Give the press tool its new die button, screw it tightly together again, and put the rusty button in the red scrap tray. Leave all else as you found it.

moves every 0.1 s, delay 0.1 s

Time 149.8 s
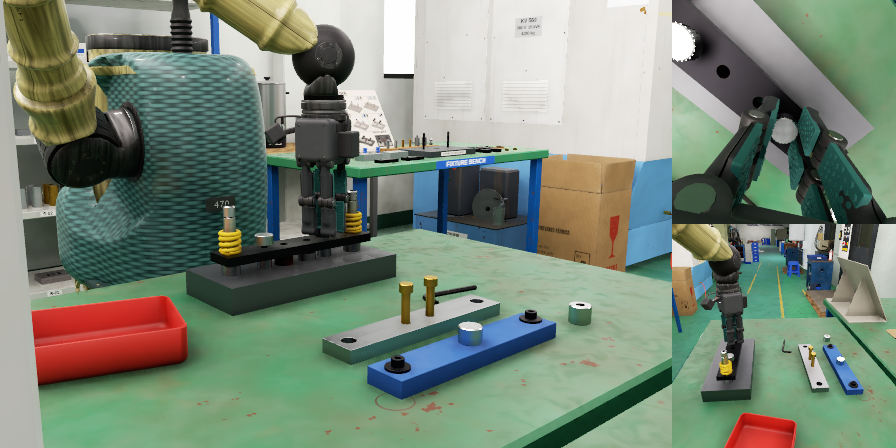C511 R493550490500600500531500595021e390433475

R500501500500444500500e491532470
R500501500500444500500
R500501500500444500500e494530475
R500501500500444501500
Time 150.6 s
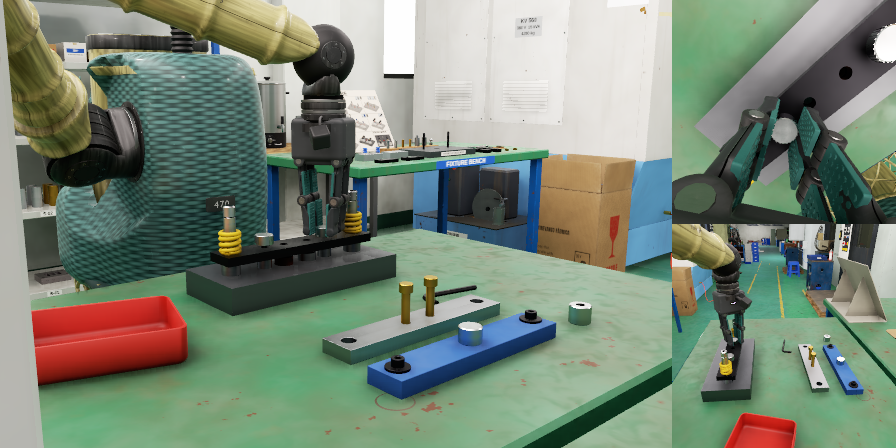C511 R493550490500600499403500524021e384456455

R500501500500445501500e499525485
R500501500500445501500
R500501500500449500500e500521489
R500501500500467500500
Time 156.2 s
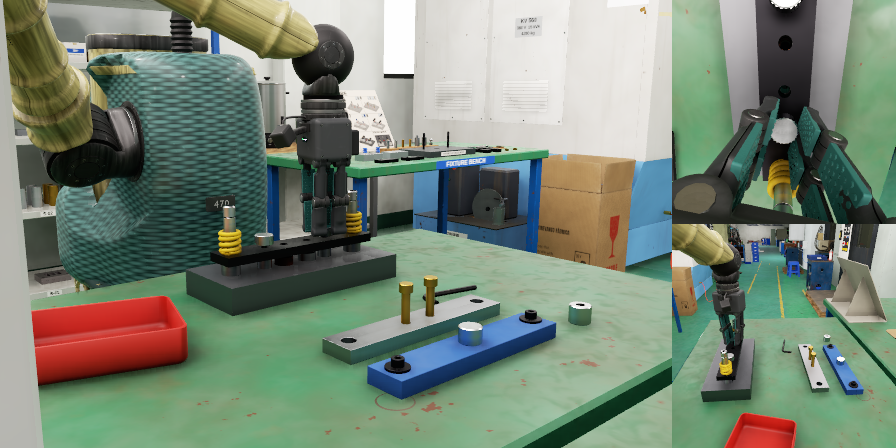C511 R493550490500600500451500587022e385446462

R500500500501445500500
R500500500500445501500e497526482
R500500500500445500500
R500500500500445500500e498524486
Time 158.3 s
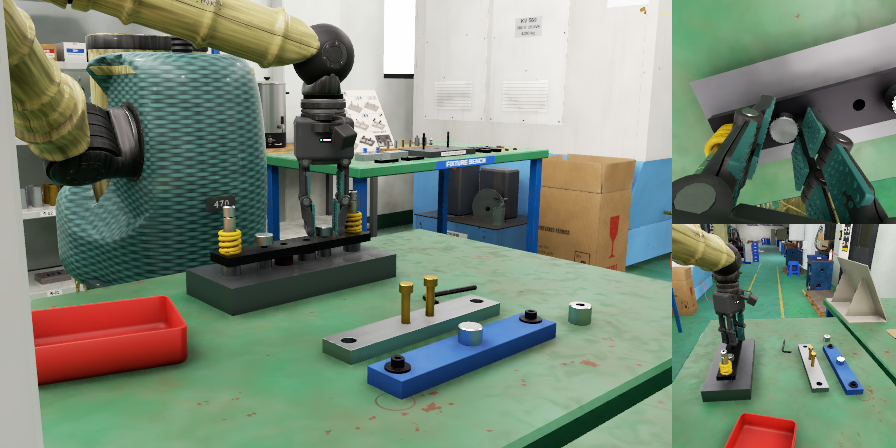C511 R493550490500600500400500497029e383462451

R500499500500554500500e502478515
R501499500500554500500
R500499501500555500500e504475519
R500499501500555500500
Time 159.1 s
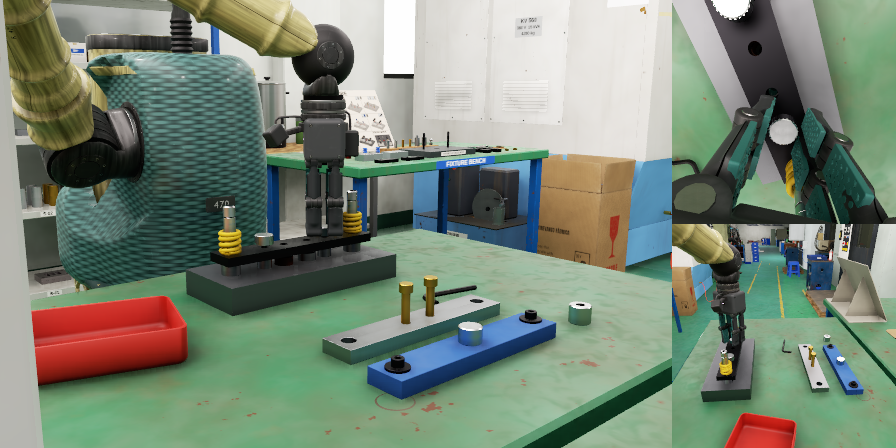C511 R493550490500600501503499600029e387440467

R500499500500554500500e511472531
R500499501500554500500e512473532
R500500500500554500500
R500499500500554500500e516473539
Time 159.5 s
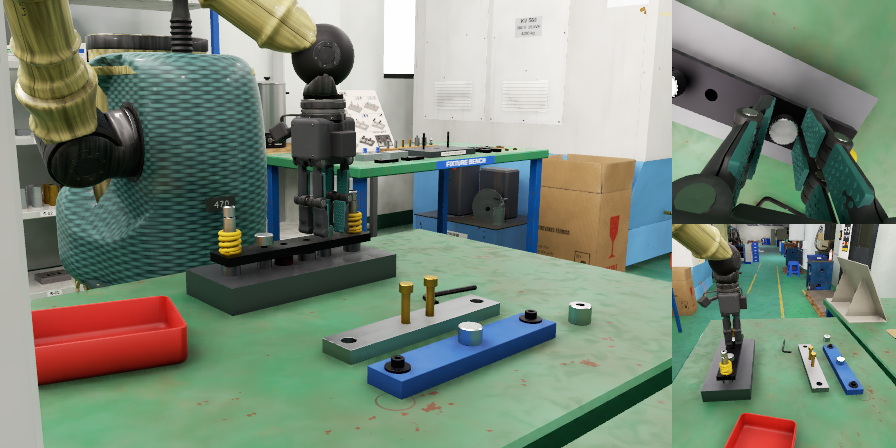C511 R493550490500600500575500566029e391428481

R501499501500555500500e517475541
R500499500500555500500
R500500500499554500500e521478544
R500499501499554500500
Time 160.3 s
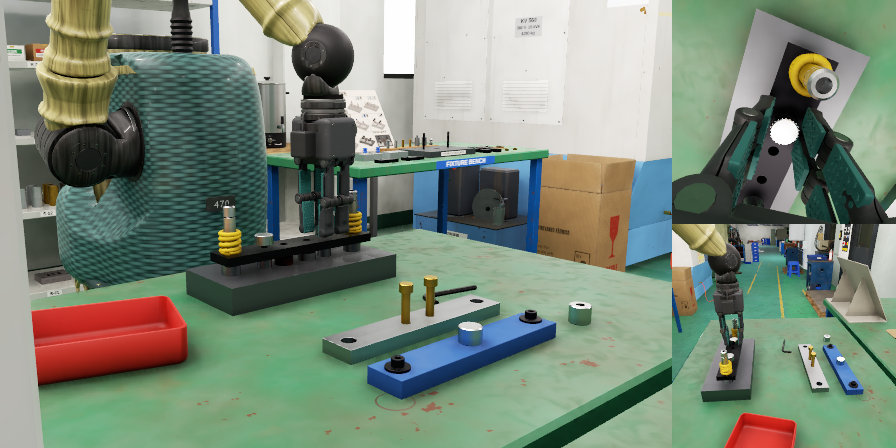C511 R493550490500600500561500421029e410410518

R501500501500534500500
R501500501500510500471
R499500499500481500500
R499500499500458500500e479505464
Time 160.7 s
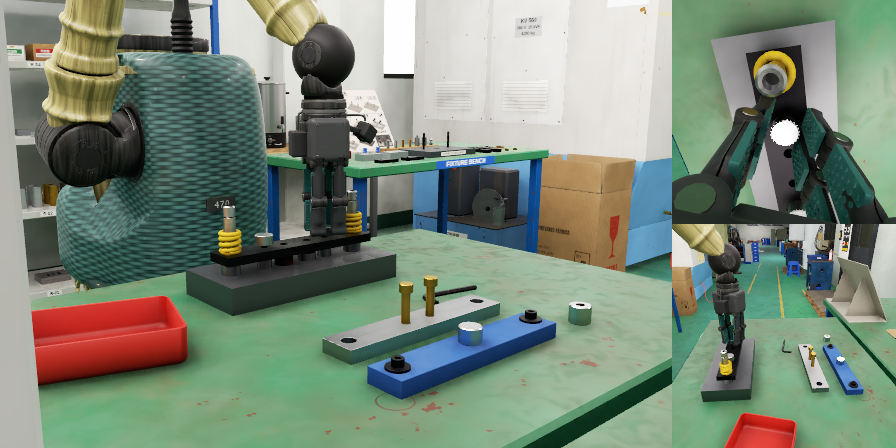C511 R493550490500600500529500404024e417408530

R499500501500447500500
R499500500500444500500e472512451
R500500500500444501500
R500500500500444500500e474519450
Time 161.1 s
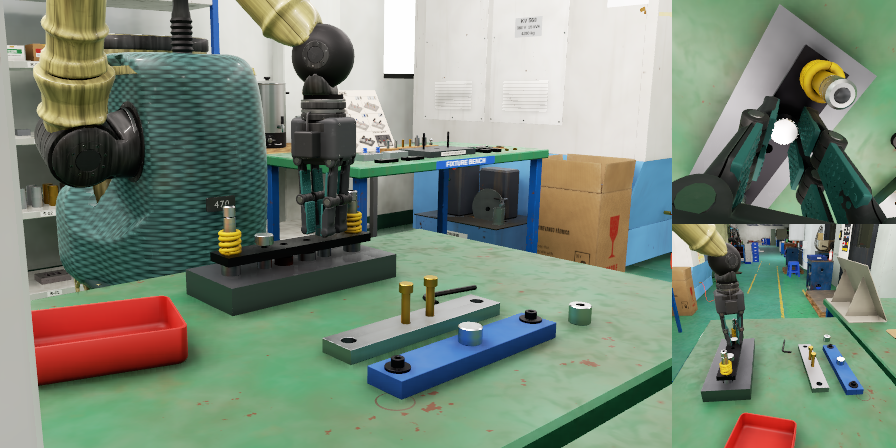C511 R493550490500600500588500452021e407411513

R500500501501445500500
R500500500501445501500e477525451
R500500500501445501500
R500500500501445500500e481529455
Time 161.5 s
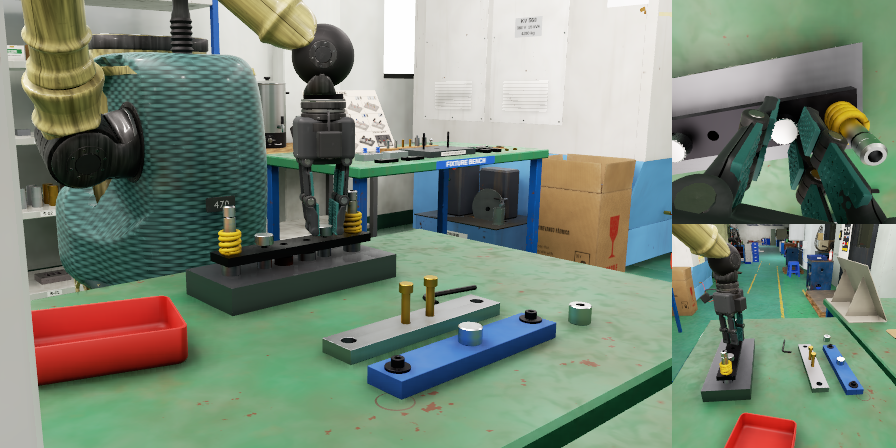C511 R493550490500600499595500532021e397419494

R500500501500445500500e483530457
R500500501500446500500
R500500500501446501500e488531465
R500500501500445501500
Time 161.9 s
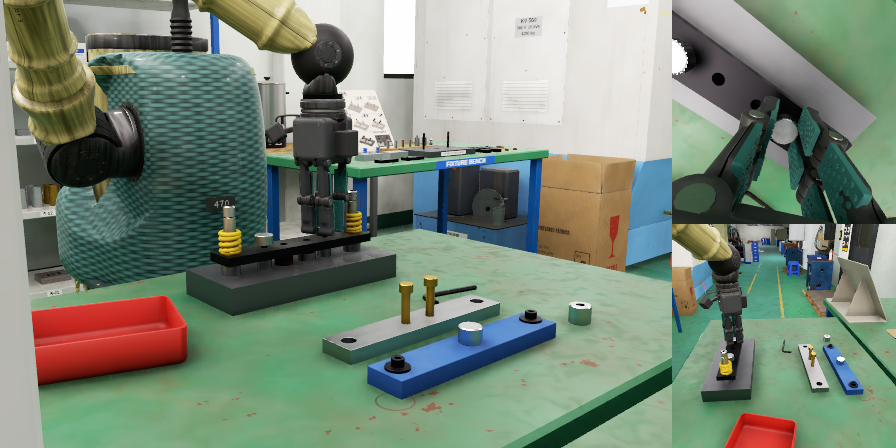C511 R493550490500600500542500591021e390431476

R500500501500445500500e491531470
R500500501501445500500
R500500500501445500500e494529476
R500500501500445500500e495528478
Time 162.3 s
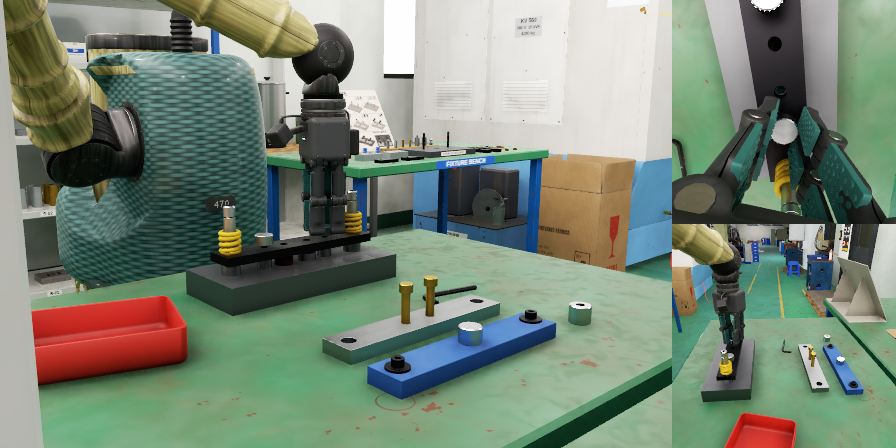C511 R493549490500600500461500592021e386444464

R500500501500445500500
R500500501500445501500e497527481
R500500501500446501500
R500500501501446501500e498525484
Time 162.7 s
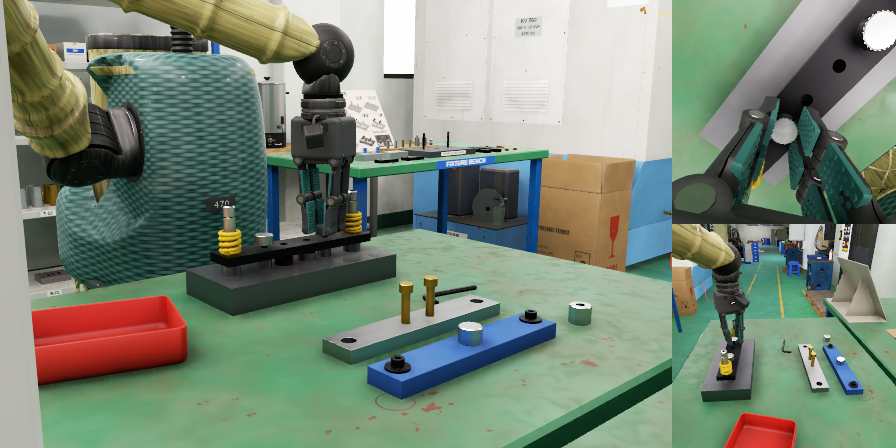C511 R493549490500600499406500535021e384456455

R500500501500445500500
R500500501500445500500e499524486
R500500500500446501500
R500500500500448501500e501520490
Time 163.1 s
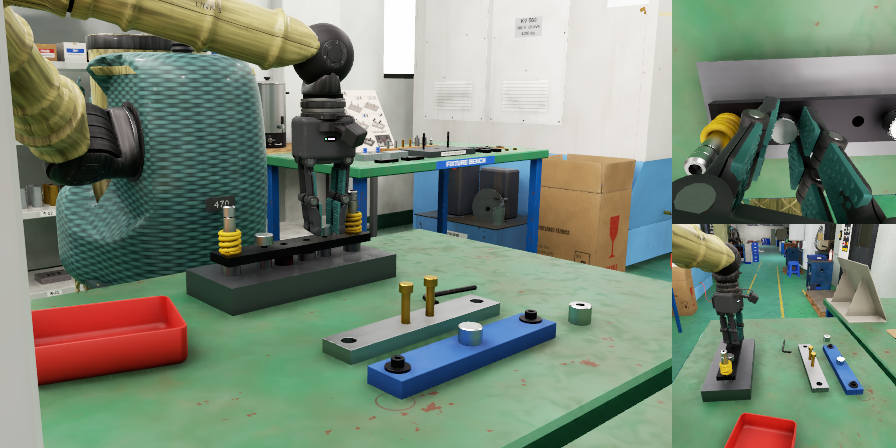C511 R493549490501600500410500455021e383466449

R500500500500465501500
R500500500500486501500
hold
hold
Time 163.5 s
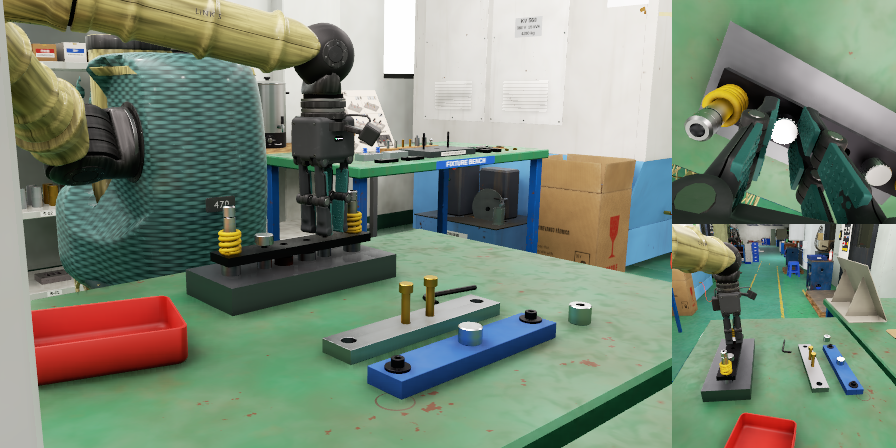C511 R493549490500600500436500423021e383471446

R500500501500502500510
R500500501500507500507
R500500500500525501500e501491504
R500499500500544501500
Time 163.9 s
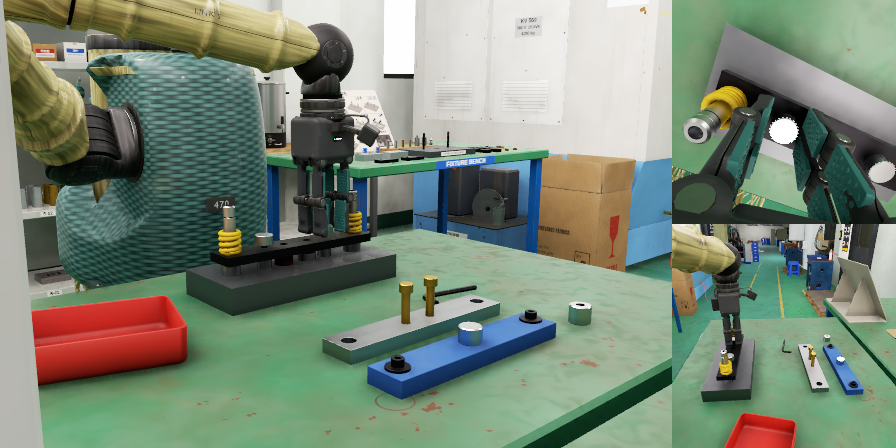C511 R493549490500600500430500429028e383471446

R500499501500553500500e501480511
R500499501500554500500
R500500500500554500500e501478513
R501499500500555500500e502478513
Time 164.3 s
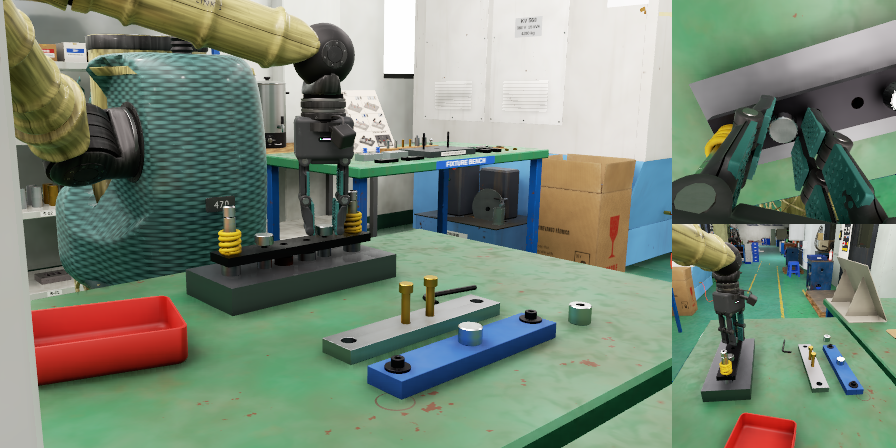C511 R493549490500600500400500499028e383463451

R500499501500555500500
R500500500499555500500e503475517
R500500501499554500500
R500499500500554499500e504475520
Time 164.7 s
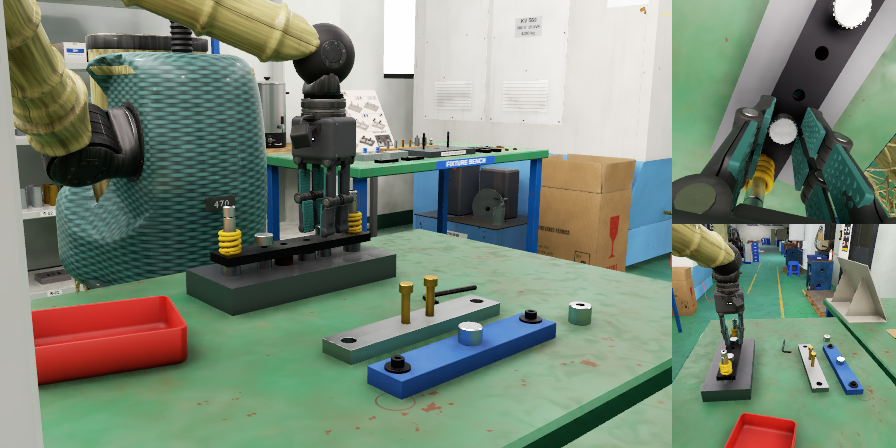C511 R493550490500600500431500572028e384452457

R500499500500555499500
R500500500500555500500e506474523
R501499501500554500500
R501499500500554500500e509473528
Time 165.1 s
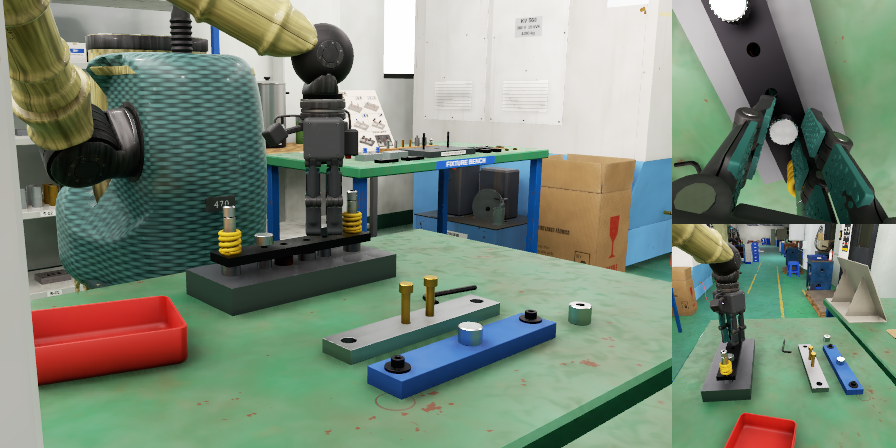C511 R493550490500600500506500600028e386441467

R500499501500554500500
R500500501500555500500e512472532
R500499500500555500500
R500499500500554500500e515473538
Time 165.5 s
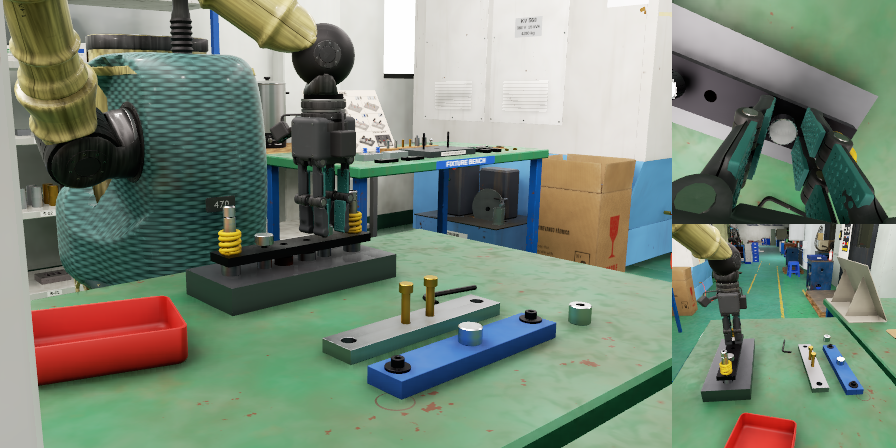C511 R493550490500600500577500564028e391429480

R500499500500554500500
R500499501500554500500e519476542
R500499500499554500500
R500500500499554500500e522480545
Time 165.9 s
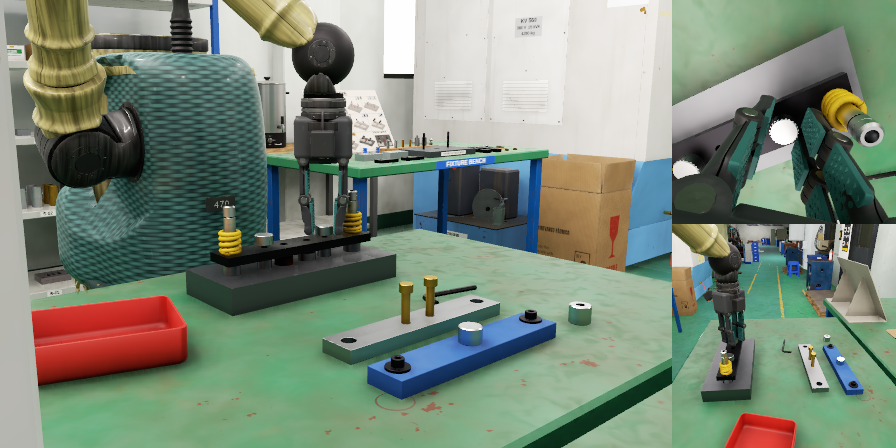C511 R493550490500600500599500488028e399418497

R500500501500555499500
R500500500500555499500
R500500500500554500500e526489546
R501500501500550500500
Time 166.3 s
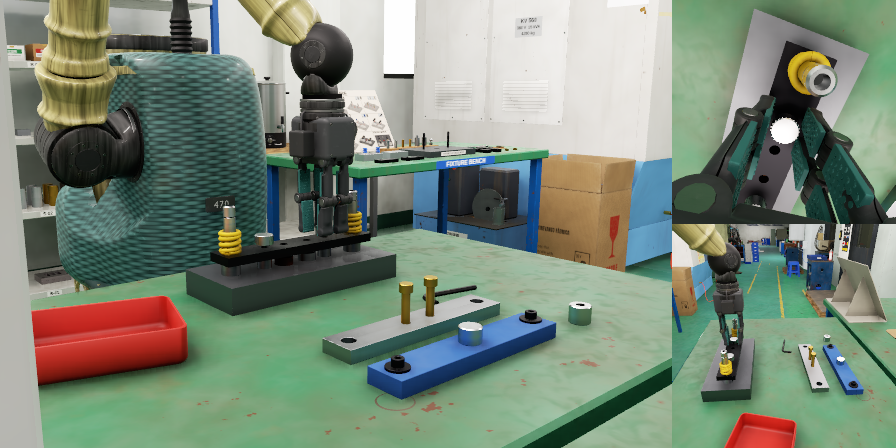C511 R493550490500600500559500419028e409410518

R500500500500531500500
R500500500500507500472
R500500499500478500500e487502479
R499500499500456500500
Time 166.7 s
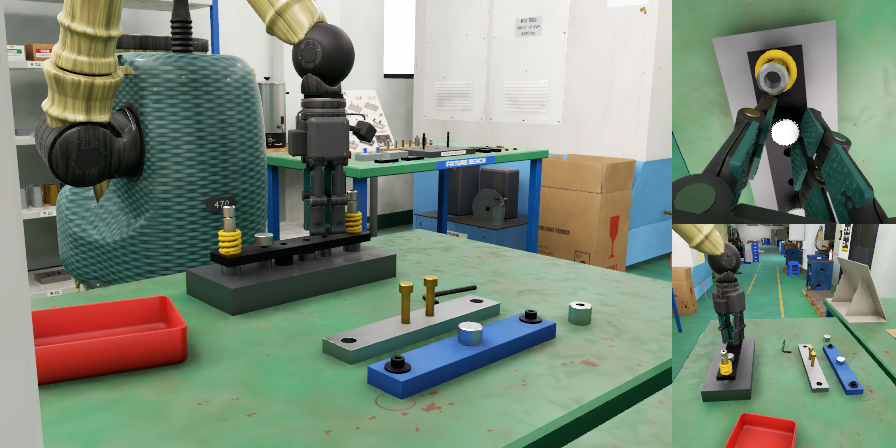C511 R493550490500600500530500405023e416408529

R500500501500446500500e472510452
R500500501500444500500
R500500501500443500500e473517449
R500500501500443500500
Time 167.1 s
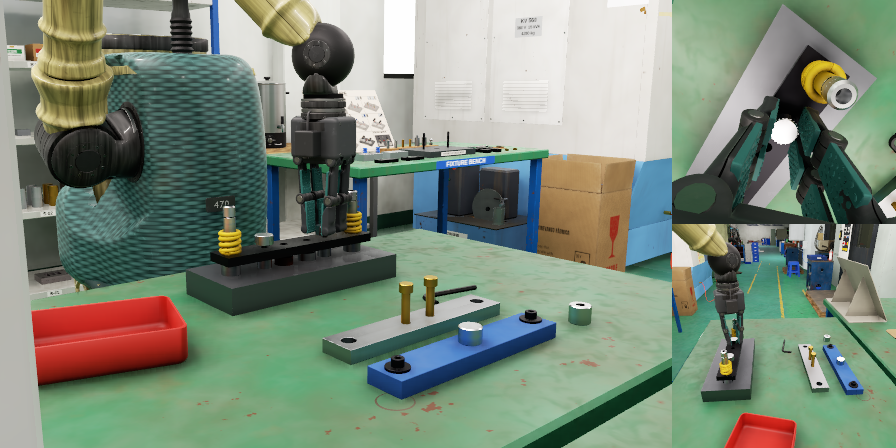C511 R493550490500600499589500454022e406412511

R500500501501444500500e476524450
R500500501501444501500
R500500501501444501500e480529453
R500500501501444501500
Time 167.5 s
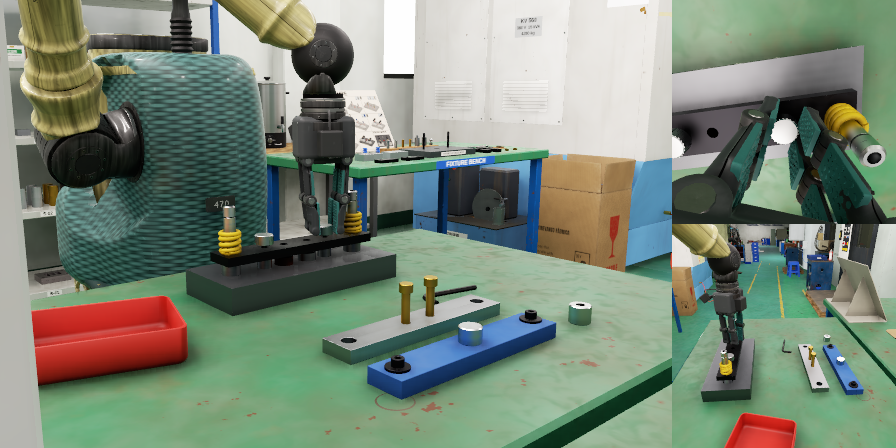C511 R493550490500600499593500536022e396421492

R500500501501444501500e484532458
R500500501500444501500
R500500501500444500500e488532465
R500500501501444500500
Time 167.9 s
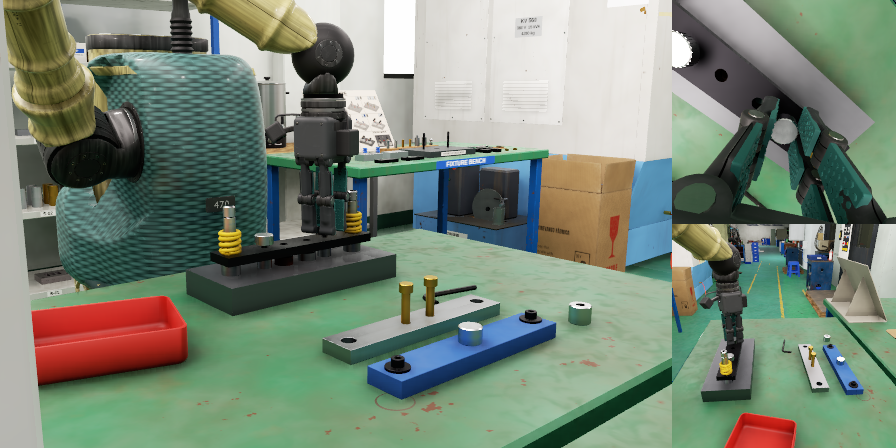C511 R493549490500600499536500593022e389433475

R500500501501444501500e492531471
R500501501500444501500
R500501501500444500500e494530476
R500500501500444500500
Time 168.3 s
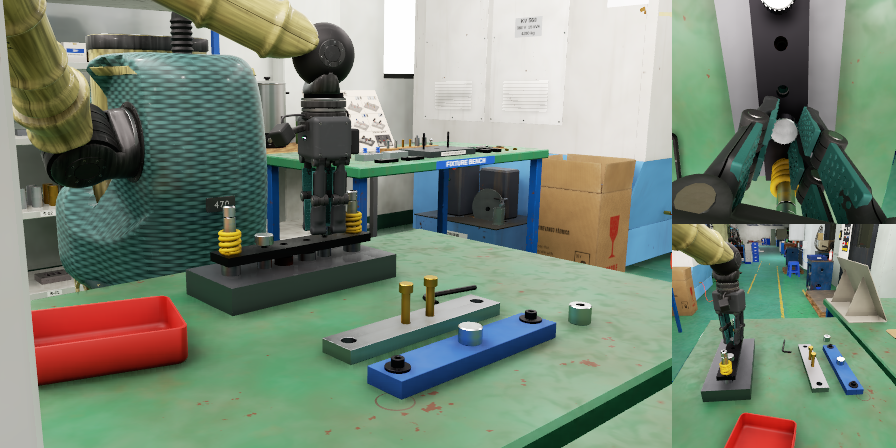C511 R493549490500600500455500589021e385446463

R500500501500444500500e496528480
R500500501500445501500
R500500501501446501500e498525483
R500501501500446500500
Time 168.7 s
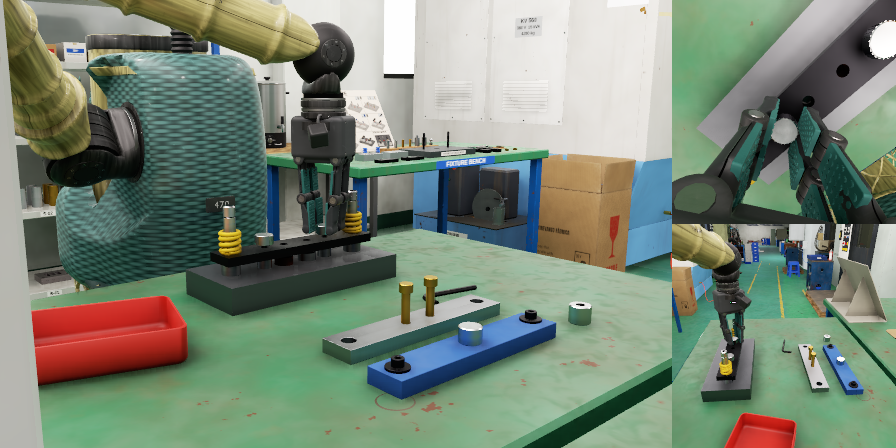C511 R493549490500600500404500527021e384457454

R500501500500447500500e498524486
R500500500500448500500
R500499500500465501500
R500498501500486501500
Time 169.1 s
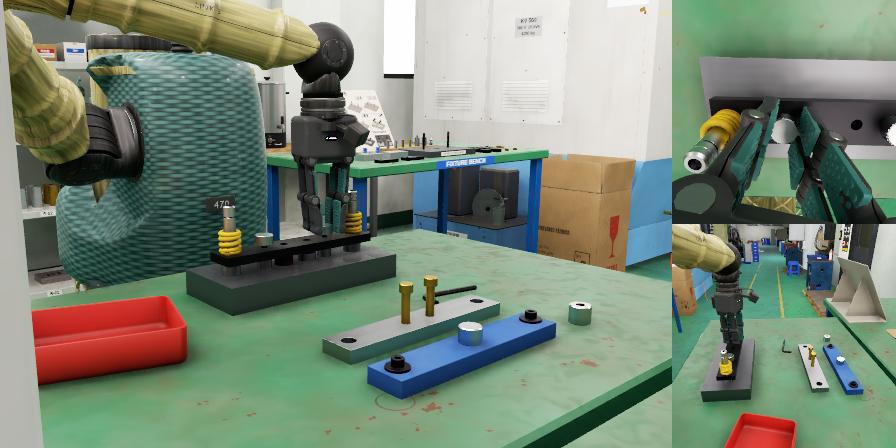C511 R493549490500600500412500453021e383467448

R500497501500497500500
hold
hold
hold
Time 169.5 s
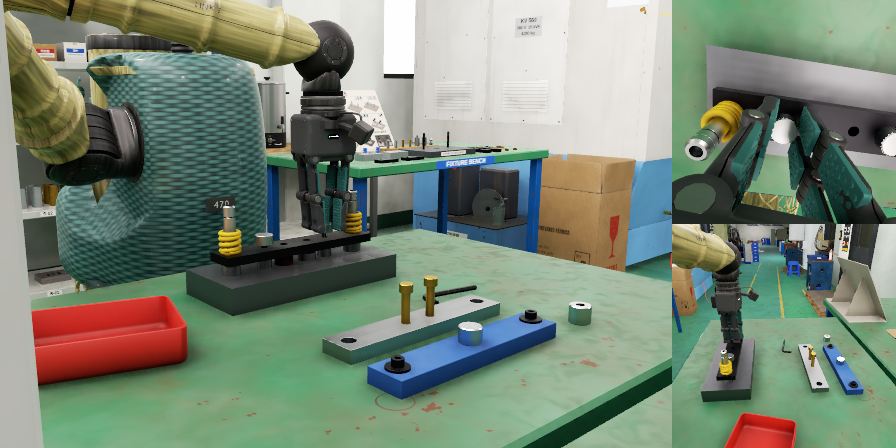C511 R493548490500600500415500448021e383468448

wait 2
R500501500
R501503500500500500510
R500502500500500500507
hold
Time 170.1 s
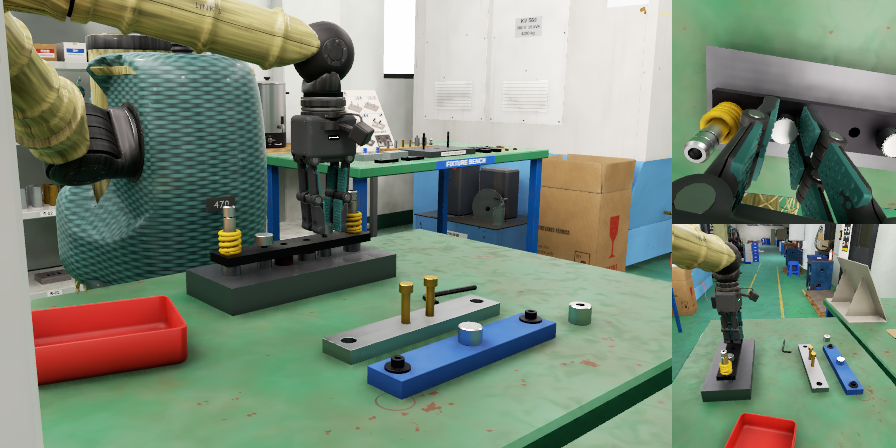C511 R493549490500600500415500448025e383468448

hold
R501498501
R501491500e499499500
R500480500e497496502
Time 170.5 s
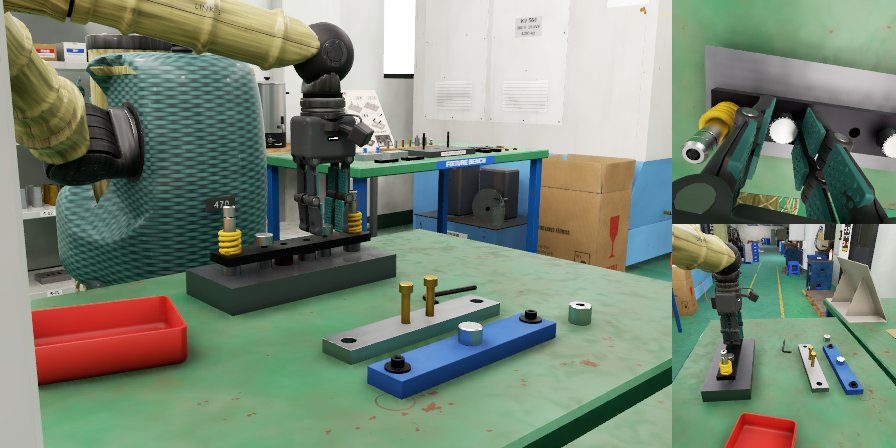C511 R493549490500600500415500448029e383468448

R500467501e494489506
R499459501500503500535e493484509
R496463498500516500500e490481511
R493474494500530500500e487480512
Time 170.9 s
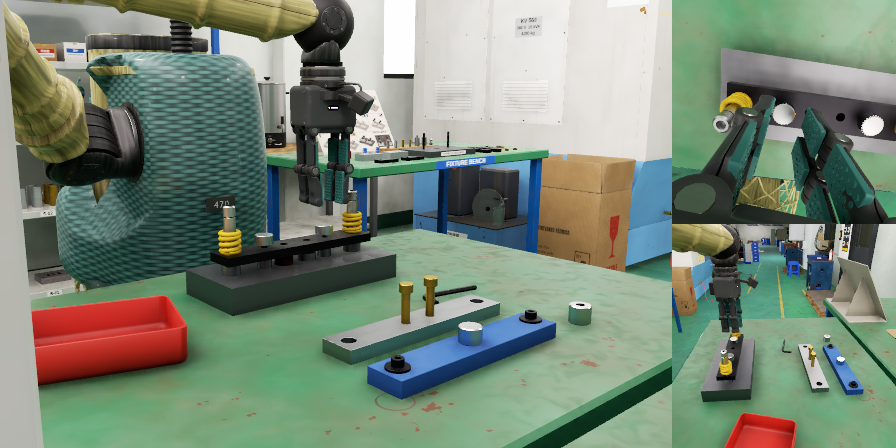C511 R493536490500600500414500449033e380463450

R490493492500540500500e487483511
R489507492500545500500e488487509
R489516491500547500500e489489508
R489519491500547500500e490489508
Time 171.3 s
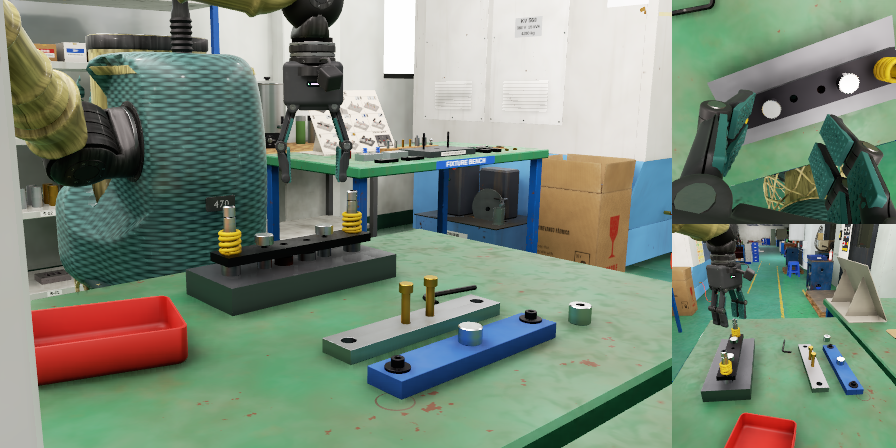C511 R489532487500600500400500502064e374456454

R489520492500545500500e492490507
R490520493500540500500e494492506
R492517494500531500500
R495513496500521500500
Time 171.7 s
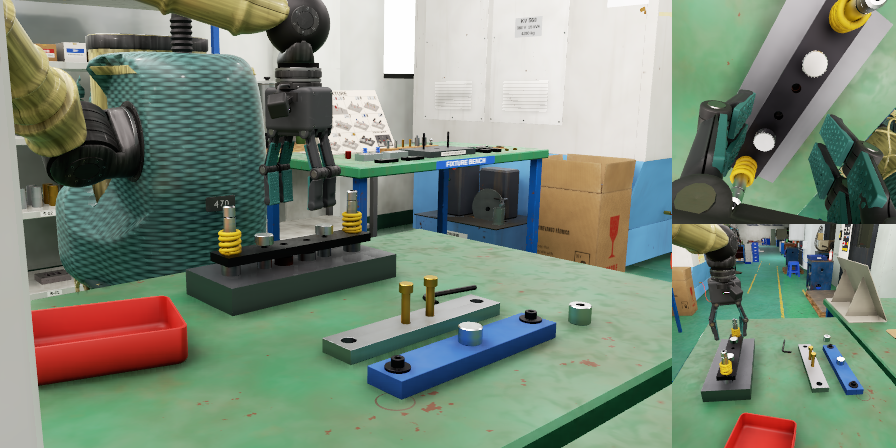C511 R485540483500600500422500563064e371452457

R498507498500511500500
hold
hold
hold
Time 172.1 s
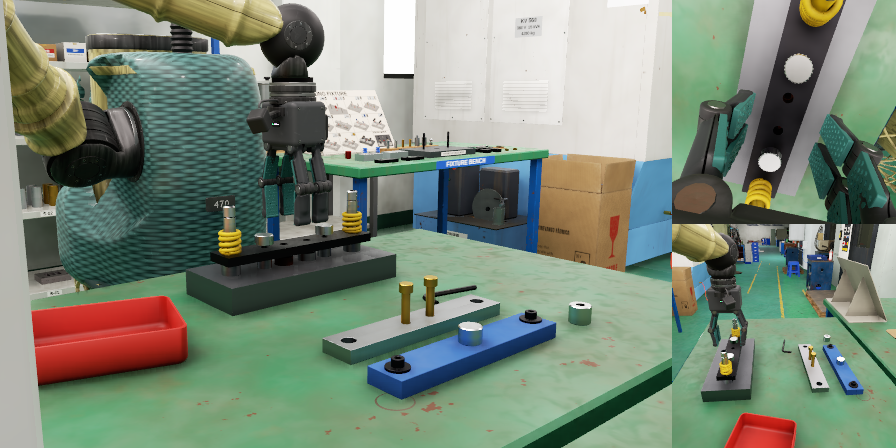C511 R483544482500600500437500578064e370451458

R500506500
R501513499500499500500
R501518499
R500518500e506507495
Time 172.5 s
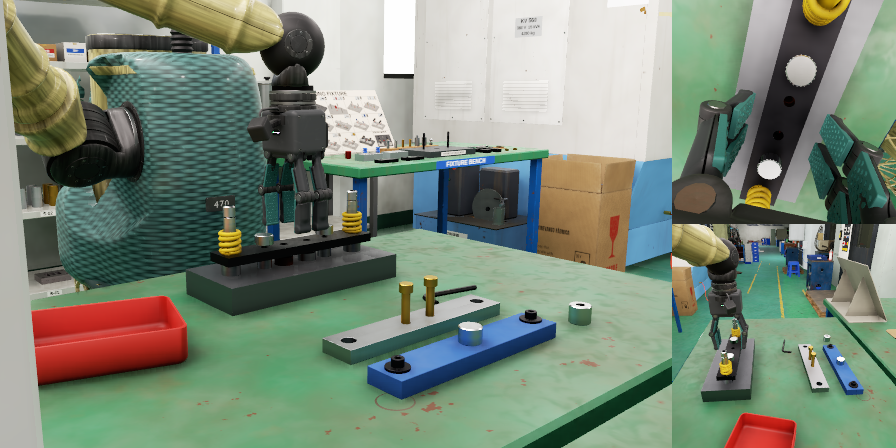C511 R483548482500600500436500577064e371452458

R500515501e505507495
R500512500e504505497
R500506500e502502499
Re501501500
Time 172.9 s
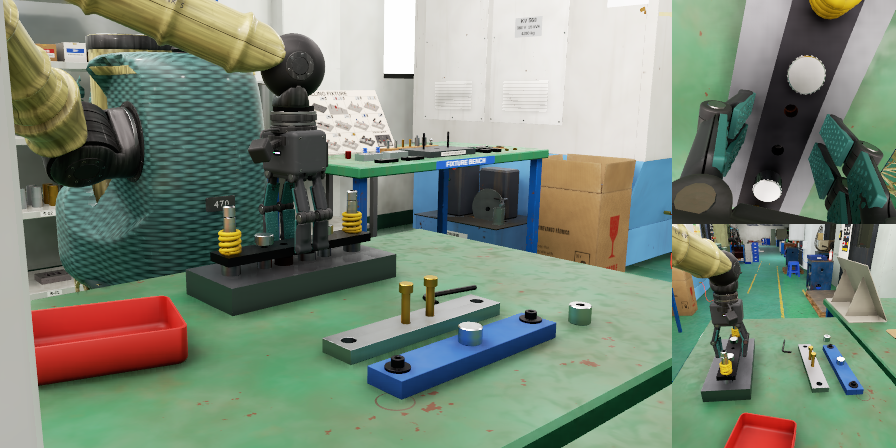C511 R483554482500600500436500577064e373454456

hold
R500500500500500500460
R500500500500500500460
R500500501500500500460
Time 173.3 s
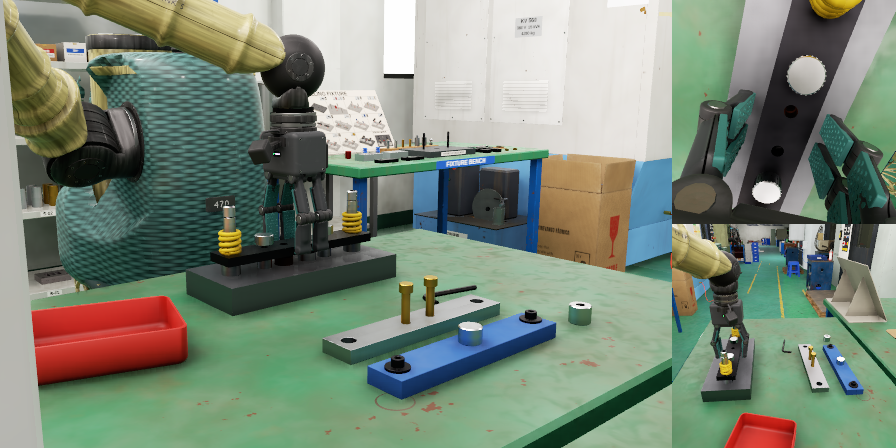C511 R483554482500600500436500577059e373454456

R500500501500500500460
R500500501500500500490
R500500501500500500490
R500500501500500500490
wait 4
R500496501
R500491500
R501489500
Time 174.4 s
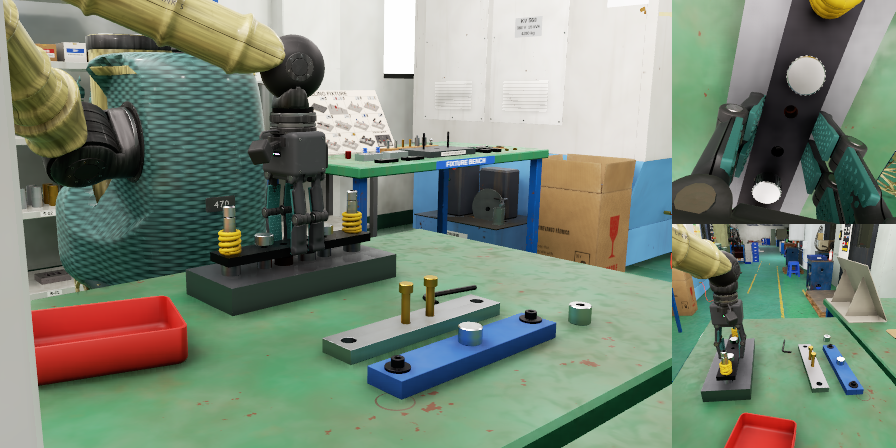C511 R483554482500600500436500577046e373454456

R501488501
R500488501
R500490500
R500493500
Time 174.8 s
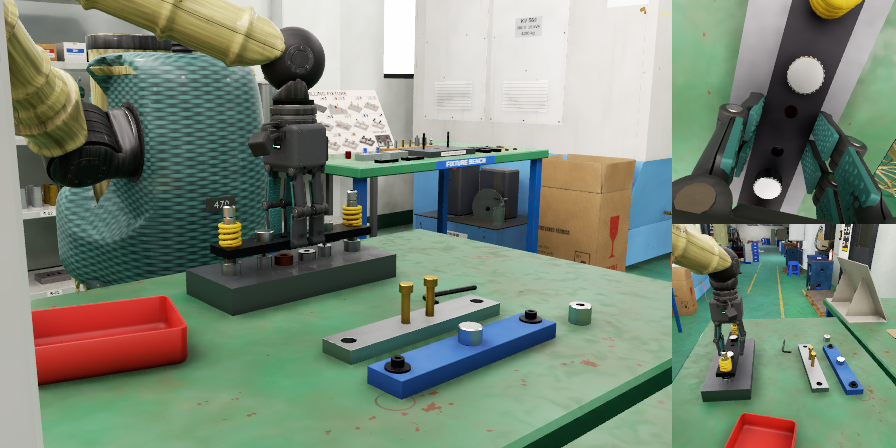C511 R483551482500600500436500577046e372453457

hold
hold
R500495501
hold
R501495501
